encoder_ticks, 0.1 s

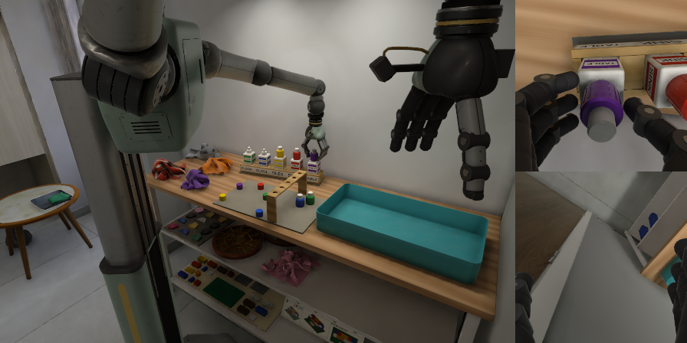R joints -26 141 25 99 -69 42 40, 516 -383 511, 0 0 -100, 0 100 0, 126, tips 0 -75 145, 23 74 147, 0 74 147, -23 74 147. L joints 67 54 -83 39 -72 1 40, 534 602 136, -1 -1 -100, -83 55 0, 43, tips 0 31 145, 23 -29 146, 0 -30 146, -23 -29 146. Torso joints 925. Base. Camera 289 -753 670, -2 91 -41, 100 0 -5
1749,3652,2333,3169,1261,2522,2503,126,0,-75,145,23,74,147,0,74,147,-23,74,147,2812,2660,1102,2488,1224,2061,2508,43,0,31,145,23,-29,146,0,-30,146,-23,-29,146,925,0,0,2048

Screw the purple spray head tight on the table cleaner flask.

1749,3653,2333,3169,1261,2522,2503,126,0,-75,145,23,74,147,0,74,147,-23,74,147,2789,2647,1177,2454,1198,2014,2778,43,0,31,145,23,-28,146,0,-29,146,-23,-28,146,925,0,0,2048
